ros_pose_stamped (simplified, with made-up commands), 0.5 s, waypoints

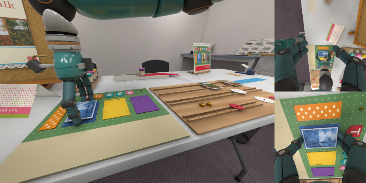R 439 75 782, 0 0 -100, 100 0 0, 89, tips 0 -54 146, 12 52 147, -12 53 147. L 399 294 1045, 1 0 -100, 100 0 1, 67, tips 0 43 146, 12 -41 146, -12 -41 146. Base. Head -14 24. Camera 183 -23 930, 89 -23 -41, -25 -97 0
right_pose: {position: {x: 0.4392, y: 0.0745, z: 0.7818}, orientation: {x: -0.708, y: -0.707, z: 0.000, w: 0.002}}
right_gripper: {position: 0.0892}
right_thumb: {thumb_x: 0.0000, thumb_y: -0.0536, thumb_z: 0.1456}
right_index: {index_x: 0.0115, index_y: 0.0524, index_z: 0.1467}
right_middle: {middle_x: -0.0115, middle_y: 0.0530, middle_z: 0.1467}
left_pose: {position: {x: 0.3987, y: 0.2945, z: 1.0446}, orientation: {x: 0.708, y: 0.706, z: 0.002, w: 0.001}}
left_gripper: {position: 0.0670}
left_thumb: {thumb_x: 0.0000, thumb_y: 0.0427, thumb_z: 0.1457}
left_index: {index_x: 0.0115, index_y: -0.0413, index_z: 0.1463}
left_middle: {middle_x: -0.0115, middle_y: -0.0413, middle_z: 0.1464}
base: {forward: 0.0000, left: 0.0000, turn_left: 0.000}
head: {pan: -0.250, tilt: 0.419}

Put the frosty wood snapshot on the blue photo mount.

right_pose: {position: {x: 0.4387, y: 0.0746, z: 0.7818}, orientation: {x: -0.708, y: -0.707, z: 0.000, w: 0.002}}
right_gripper: {position: 0.0971}
right_thumb: {thumb_x: 0.0000, thumb_y: -0.0572, thumb_z: 0.1455}
right_index: {index_x: 0.0115, index_y: 0.0559, index_z: 0.1469}
right_middle: {middle_x: -0.0115, middle_y: 0.0563, middle_z: 0.1468}
left_gripper: {position: 0.0675}
left_thumb: {thumb_x: 0.0000, thumb_y: 0.0431, thumb_z: 0.1456}
left_index: {index_x: 0.0115, index_y: -0.0417, index_z: 0.1463}
left_middle: {middle_x: -0.0115, middle_y: -0.0416, middle_z: 0.1464}
